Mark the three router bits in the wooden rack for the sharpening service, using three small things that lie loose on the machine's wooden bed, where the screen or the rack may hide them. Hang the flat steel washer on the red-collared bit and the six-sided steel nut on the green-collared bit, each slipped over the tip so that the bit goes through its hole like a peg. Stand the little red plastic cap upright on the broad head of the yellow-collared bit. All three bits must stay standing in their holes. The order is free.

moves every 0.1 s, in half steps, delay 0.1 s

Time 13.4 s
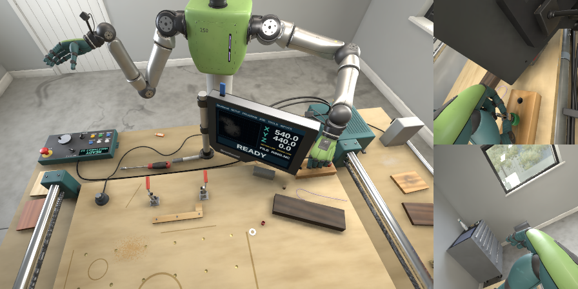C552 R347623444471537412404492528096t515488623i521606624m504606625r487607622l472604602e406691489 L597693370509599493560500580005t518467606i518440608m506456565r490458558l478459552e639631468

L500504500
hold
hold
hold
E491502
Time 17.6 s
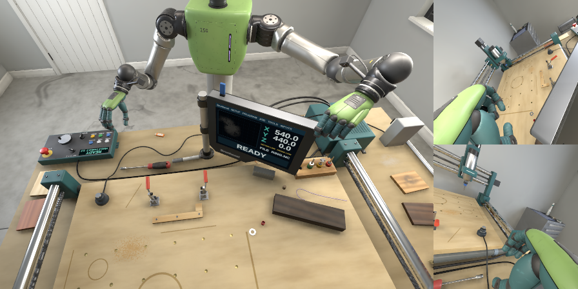C552 R400674405503591459453465419050t515515624i521579626m504580625r488580622l472582609e402693510 L569617348477596483581529551012t517473606i517433608m506457574r490460566l479461559e616625432

R546542464520474514500 L410470518494514510500
R548544462520474514500 L408480522496514512500
R550544462520474516500 L406486524496514512500
R548544464520474516500 L408490526496512510500
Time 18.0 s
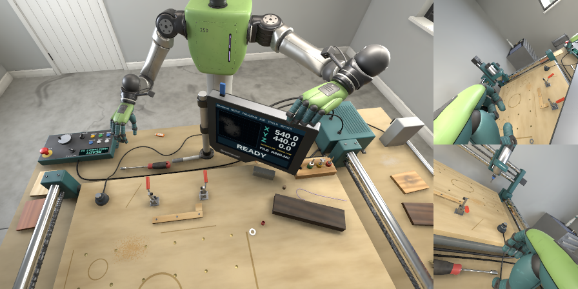C552 R410684397498597474473474407050t515515624i521579626m504580625r488580622l472582609e400691502 L549611353468593483583537541012t517473606i517433608m506457574r490460566l479461559e612627429

R546542464520474514500 L406490528496514512500
R546542464520476512500 L406490526496514512500
R548542464518476514500 L408492524496512512500
R540534470514480512500 L424494522496510510500
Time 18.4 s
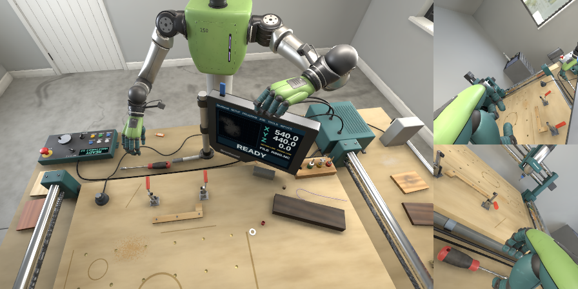C552 R420693390491599488494487401050t515515624i521579626m504580625r488580622l472582609e401688491 L528609359459589483584545532012t517473606i517433608m506457574r490460566l479461559e606630425

R534528476512484510500 L438494520496510508500
R522520484510488506500 L456496514498508506500
R512512490506492504500 L472498508498504504500
R506506496 L488498504
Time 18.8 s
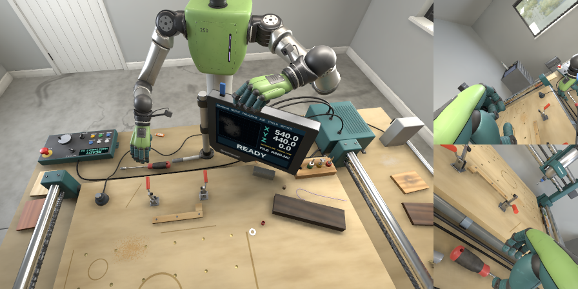C552 R425698387486599494504495400050t515515624i521579626m504580625r488580622l472582609e402687486 L518608362454587484583549526012t517473606i517433608m506457574r490460566l479461559e602631422

hold
L500500500
hold
R500500500
R500506500
R500514500
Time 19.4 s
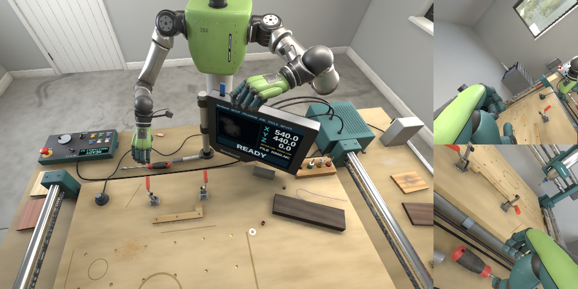C552 R425698387486599494504495400050t515515624i521579626m504580625r488580622l472582609e403687486 L517608362454587484583549526012t517473606i517433608m506457574r490460566l479461559e602632422

R500528500500498500500
R498540498
R498550500500498500500
R498556500
